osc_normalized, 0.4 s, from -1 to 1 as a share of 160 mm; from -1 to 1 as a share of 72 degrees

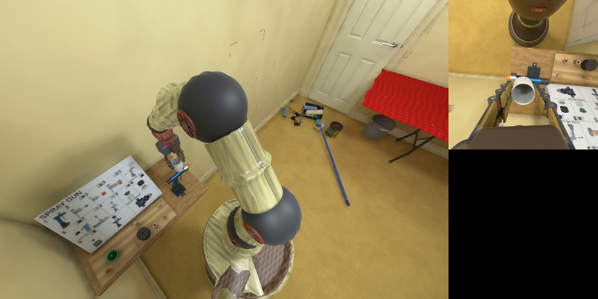R 486 -62 254, 0 0 -100, -7 100 0, 50. Base. Camera 22 132 955, 37 -47 -80, -78 -62 0

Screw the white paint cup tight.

[-0.001, 0.003, -0.001, -0.001, 0.000, 0.013, 0.04, 0.000, 0.000, 0.000]
